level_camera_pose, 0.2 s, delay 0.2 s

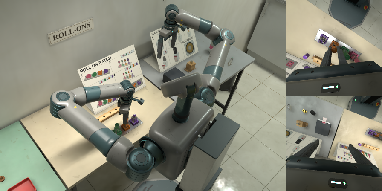R 204 1020 1352, 0 100 1, -63 1 -78, 128. L -22 1255 993, 0 100 1, -17 1 -98, 23. Base. Camera 2137, 5 72 69, 100 -6 0
R551755588500600501437501422128 L495814498500600501483501402023 B500500500

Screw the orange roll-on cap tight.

L495814498500600500405500468000
